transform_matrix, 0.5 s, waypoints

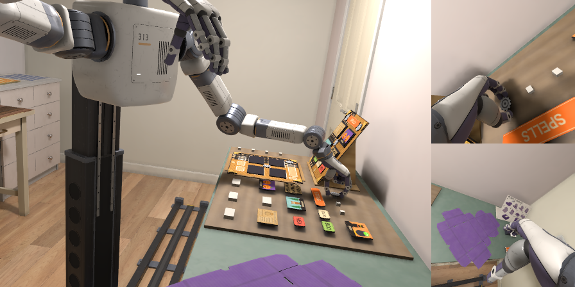R 478 -261 478, 0 0 -100, 100 0 0, 96, tips 15 -12 123, 21 106 124, 4 106 125, -13 107 122, -28 104 102. L 572 527 31, 1 1 -100, -89 -46 -1, 33, tips 15 -22 125, 24 -70 126, 6 -71 126, -10 -40 66, -21 -39 59. Base. Camera 884 -794 517, -52 81 -26, 82 56 10
right matrix: 0.001 1.000 0.000 0.478 1.000 -0.001 0.001 -0.261 0.001 0.000 -1.000 0.478; gripper: 0.096; thumb: 0.015 -0.012 0.123; index: 0.021 0.106 0.124; middle: 0.004 0.106 0.125; ring: -0.013 0.107 0.122; little: -0.028 0.104 0.102
left matrix: 0.455 -0.890 0.009 0.572 -0.890 -0.455 0.007 0.527 -0.002 -0.011 -1.000 0.031; gripper: 0.033; thumb: 0.015 -0.022 0.125; index: 0.024 -0.070 0.126; middle: 0.006 -0.071 0.126; ring: -0.010 -0.040 0.066; little: -0.021 -0.039 0.059
base: 0.000 0.000 0.000

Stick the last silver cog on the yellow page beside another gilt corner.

left matrix: 0.455 -0.890 0.008 0.569 -0.890 -0.455 0.007 0.525 -0.002 -0.010 -1.000 0.031; gripper: 0.031; thumb: 0.015 -0.024 0.125; middle: 0.006 -0.070 0.125; ring: -0.010 -0.040 0.065
